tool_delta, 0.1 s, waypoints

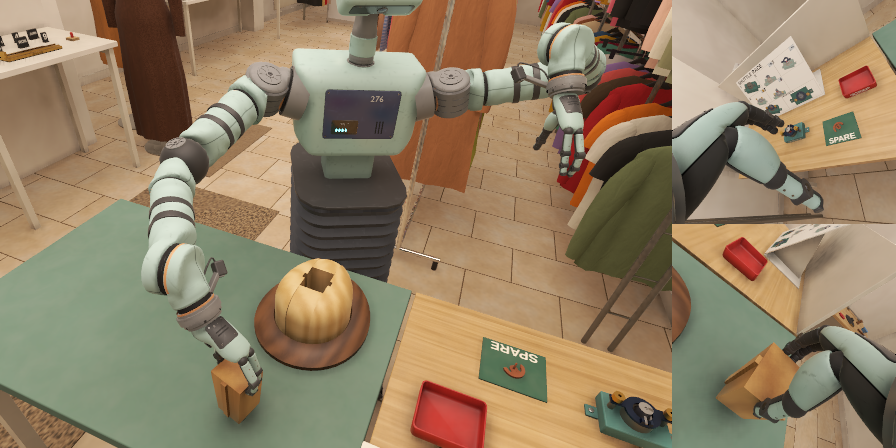R -114 603 389, 0 100 0, 81 0 -59, 58, tips 12 4 105, 18 74 105, 3 75 105. L 437 343 706, 0 100 0, -15 0 99, 81, tips 13 10 103, 18 -89 104, 3 -90 105. Base. Camera 721, 5 60 80, 100 -8 0

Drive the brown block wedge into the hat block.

R548495453499500462485t502527497i499482499m500491499 L500501500500500500500 B500500500
